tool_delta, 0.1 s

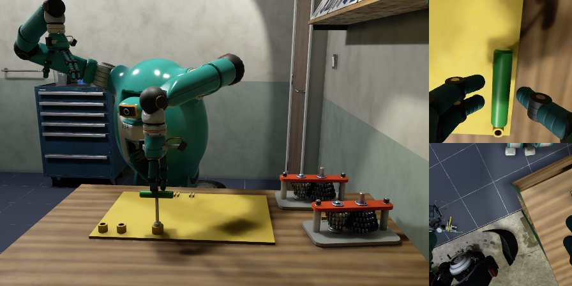R -562 106 1424, 0 100 0, 90 0 -44, 126, tips 0 -75 146, 12 74 147, -12 74 147. L -151 369 969, 1 100 0, -6 0 -100, 32, tips 0 25 145, 12 -24 146, -12 -24 147. Base. Camera 507, 0 24 97, 100 -1 0

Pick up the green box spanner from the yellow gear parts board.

R500500500 L500500509500500500501t500500500i500500500m500500500 B500500500
